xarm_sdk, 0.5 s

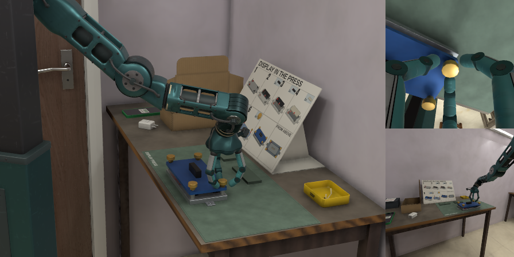R 265 -450 56, 0 0 -100, -84 -54 0, 34, tips 0 -25 152, 22 13 152, -21 12 152. Base. Camera -1162 -755 731, 91 25 -34, 27 -96 2
arm.set_servo_cartesian([265.2, -449.7, 56.0, -179.9, -0.2, -57.5])
arm.set_gripper_position(193)
arm.move_thumb(0.0, -25.0, 152.2)
arm.move_index(22.1, 12.7, 152.1)
arm.move_middle(-21.3, 12.3, 152.3)
base.move(0.0, 0.0, 0.0)

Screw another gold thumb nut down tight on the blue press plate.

arm.set_servo_cartesian([264.0, -451.1, 55.4, -179.9, -0.1, -57.6])
arm.set_gripper_position(197)
arm.move_thumb(0.0, -25.5, 152.3)
arm.move_index(22.3, 12.8, 152.1)
arm.move_middle(-21.6, 12.1, 152.2)
